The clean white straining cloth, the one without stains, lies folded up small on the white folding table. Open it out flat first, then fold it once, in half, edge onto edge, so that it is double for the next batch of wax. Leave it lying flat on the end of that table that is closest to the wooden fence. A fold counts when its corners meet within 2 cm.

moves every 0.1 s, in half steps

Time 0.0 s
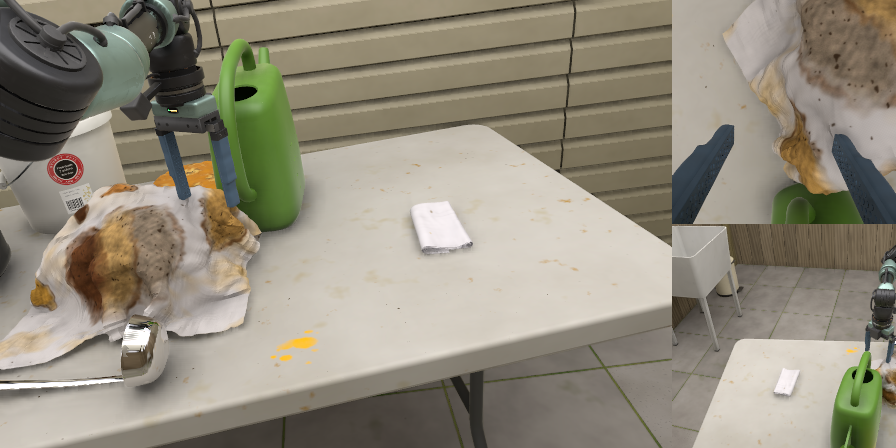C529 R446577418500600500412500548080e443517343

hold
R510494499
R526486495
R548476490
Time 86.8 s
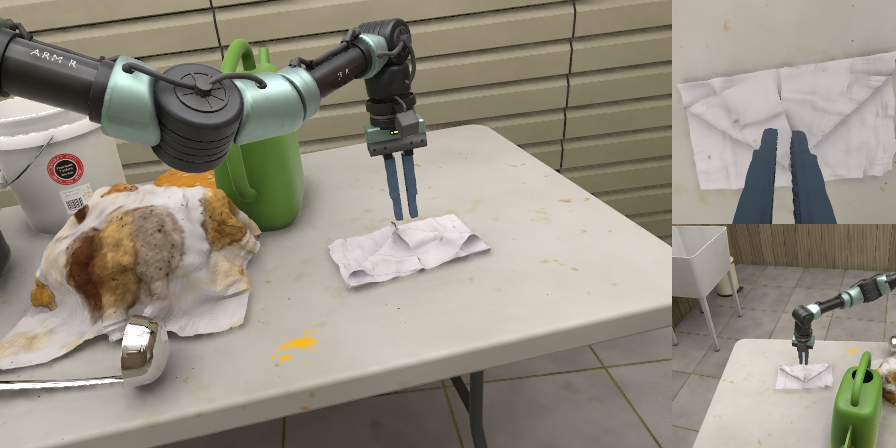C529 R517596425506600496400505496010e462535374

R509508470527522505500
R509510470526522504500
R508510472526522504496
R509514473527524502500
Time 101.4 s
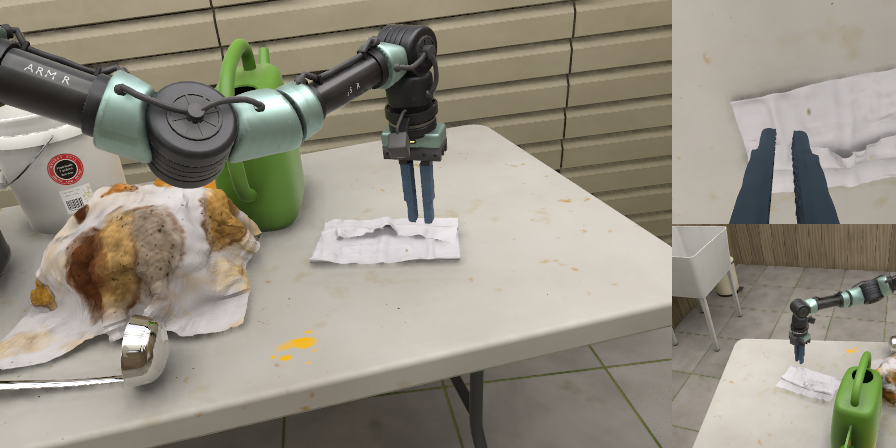C529 R522597424505600508411501545013e460538370

R488504504503536499500e486522501
R488506504503534499505
R490506505500534500500
R491504504500534500500e499504495
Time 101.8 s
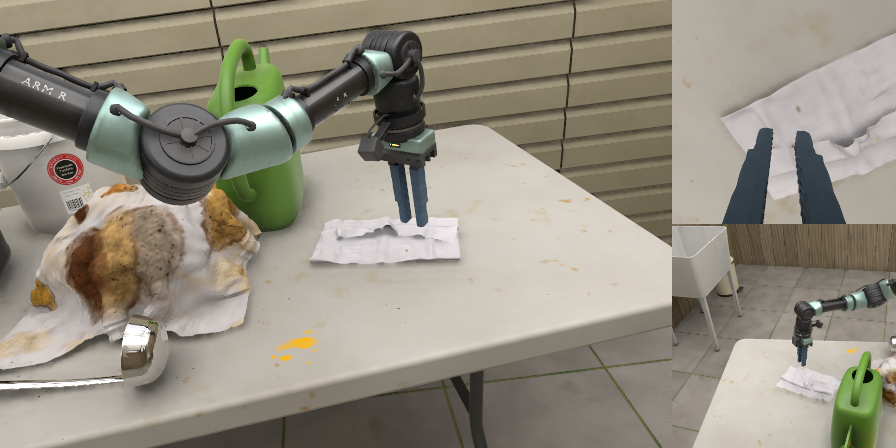C529 R519598424508599507426501567018e458543371

R488504504501534498500e498504492
R489504503501534498504e493510496
R488504504500536500500
R490504505502536501503
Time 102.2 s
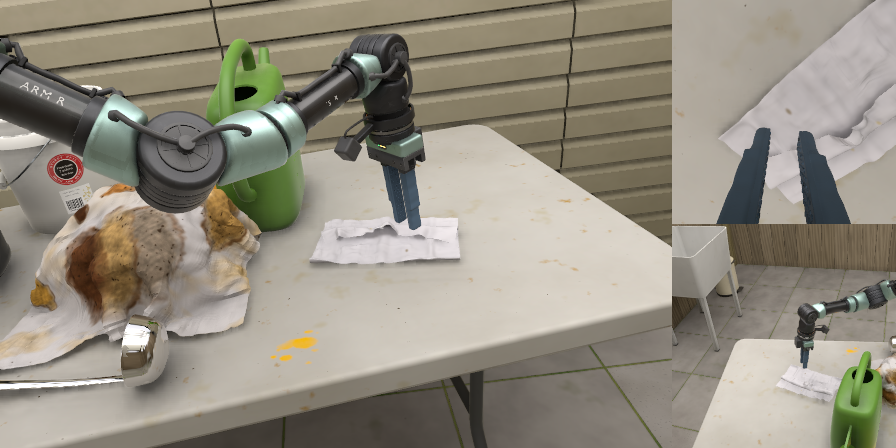C529 R517598426510599505446501584022e457544370

R490504505503534499500
R488504504501534498500
R488504504501534498500e498502496
R488506504501534498504e502498492
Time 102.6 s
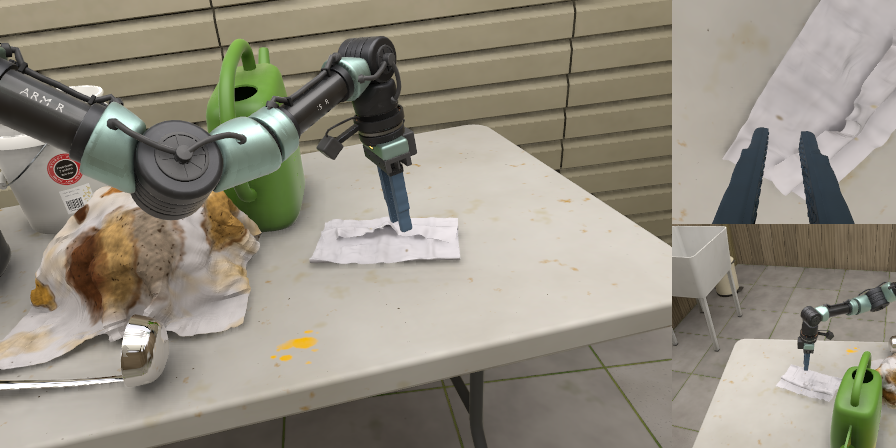C529 R514599427512599503470501595025e455546370

R491506504501534498500
R491508504502534501500
R487518506502534501500
R485530505500530500500
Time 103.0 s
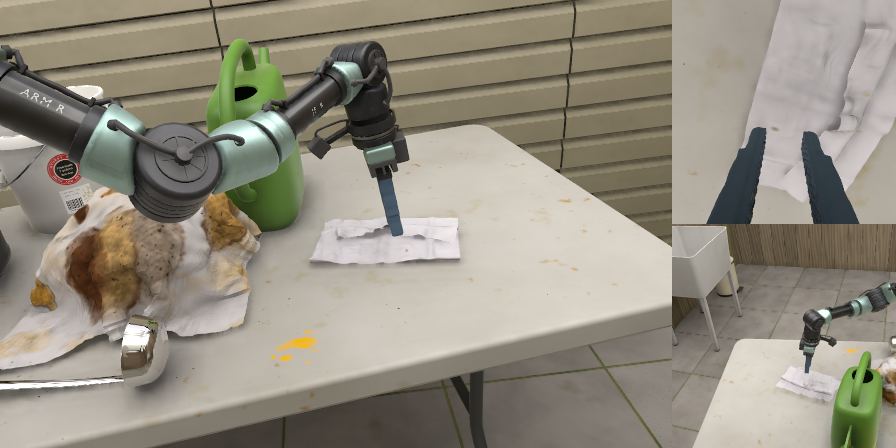C529 R512602427513599501496500600029e454547370

R488534504500524500500
R491534504500518500500
R493534503500514500500
R495530501501510498500
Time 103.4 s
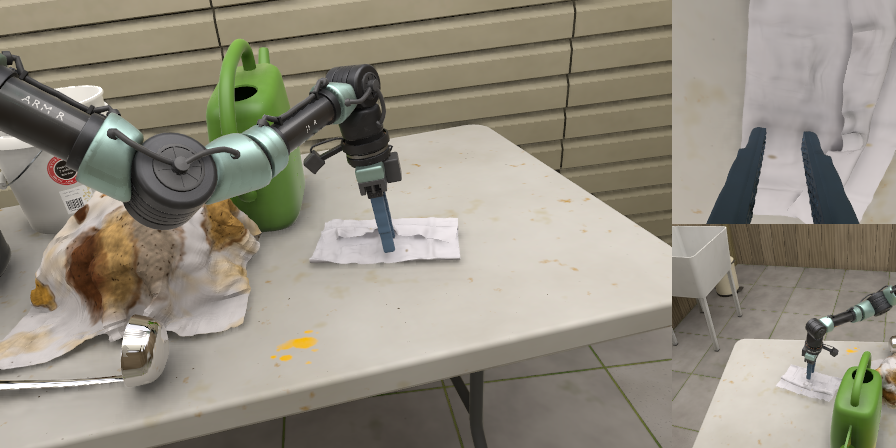C529 R509609428513599499511500599029e452550372

R504516498501500498500
R514504492500488500500
R523502486500478500500
R528502482500472500500
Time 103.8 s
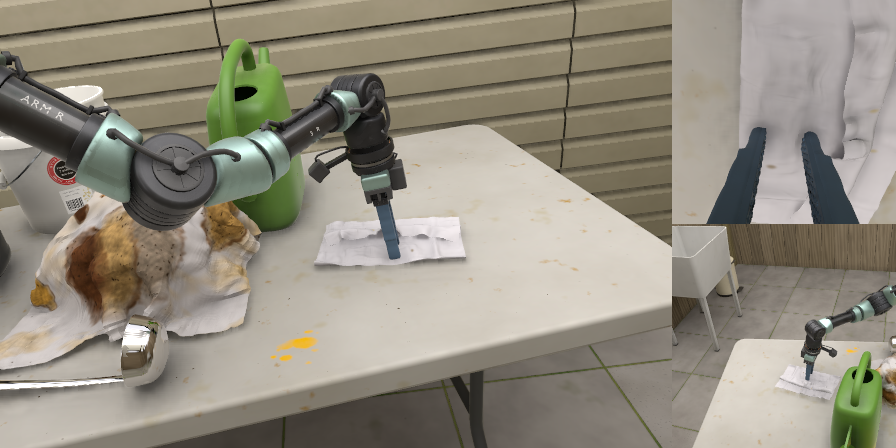C529 R512611427514599500504499600029e452549371

R529502480500470500500
R528502482500470500500
R528502482500470500500
R528502482500470500500
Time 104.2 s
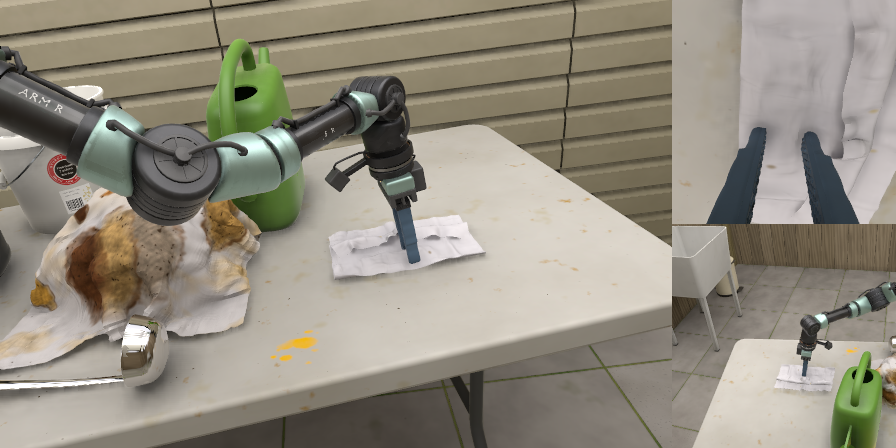C529 R518611423513599503482499598029e455547369

R524502484500474500500
R519500488500480500500
R513482494499490497500e502498497
R513462501501496494490e500500493
